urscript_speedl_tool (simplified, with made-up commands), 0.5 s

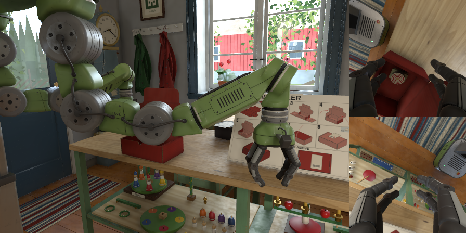R 234 293 596, 0 100 1, -100 0 3, 39, tips 18 -28 147, 18 28 147, -18 27 147, -18 -28 147. L -230 293 1171, 0 100 1, 9 -1 100, 97, tips 19 56 146, 18 -56 147, -18 -57 146, -18 57 147. Base. Camera 403, -1 21 98, 100 3 0

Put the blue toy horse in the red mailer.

right: speedl(in_tool([-0.001, 0.000, 0.000, 0.00, 0.00, 0.00]), a=5)
right: rq_move(175)
right: set_thumb([0.000, 0.000, 0.000])
right: set_index([0.000, 0.000, 0.000])
right: set_middle([0.000, 0.000, 0.000])
right: set_ring([0.000, 0.000, 0.000])
left: speedl(in_tool([0.180, 0.093, 0.000, 0.02, 0.00, -1.07]), a=5)
left: rq_move(58)
left: set_thumb([0.000, 0.000, 0.000])
left: set_index([0.000, 0.000, 0.000])
left: set_middle([0.000, 0.000, 0.000])
left: set_ring([0.000, 0.000, 0.000])
set_base([0.000, 0.000, 0.000])
